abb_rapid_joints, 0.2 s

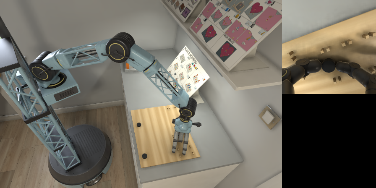R joints 46 64 -10 69 12 48 79, 588 -653 12, 0 0 -100, -73 -68 0, 29, tips 0 -28 158, 30 125 157, 0 25 160, -30 124 157. Torso joints 599. Camera 50 -967 966, 41 57 -71, 82 -57 1
MoveAbsJ [45.8,63.8,-9.7,68.5,11.7,48.3,79.1], vmax, fine, tool0;
g_MoveTo 28.9;
Set_thumb [0.0,-27.7,158.0];
Set_index [30.3,124.7,156.9];
Set_middle [0.0,24.5,159.6];
Set_ring [-30.3,124.5,156.8];
Set_torso [598.9];

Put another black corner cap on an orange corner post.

g_MoveTo 21.5;
Set_thumb [0.0,-25.5,157.9];
Set_index [30.3,124.2,157.4];
Set_middle [0.0,20.0,159.3];
Set_ring [-30.3,124.5,156.7];
